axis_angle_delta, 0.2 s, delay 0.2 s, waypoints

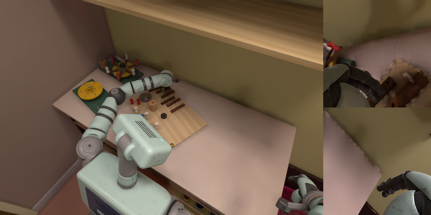R 324 -457 331, 0 0 -100, 100 0 0, 81, tips 13 -10 103, 18 89 104, 3 90 105. L 723 254 40, 0 1 -100, -53 -85 0, 29, tips 13 -19 105, 20 -61 105, 6 -60 106. Base. Camera 25 -220 919, 51 35 -79, 53 -84 -3

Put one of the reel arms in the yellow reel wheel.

right position: 0.0 0.0 0.0; rotation: -0.95 -0.31 0.10 0.2
left position: 0.0 0.1 -1.9; rotation: -0.48 -0.83 -0.28 0.3; gripper: 1.9; thumb: 0.0 -0.4 -0.1; index: 0.0 0.3 0.0; middle: 0.0 0.3 -0.1
base: 0.0 0.0 0.0
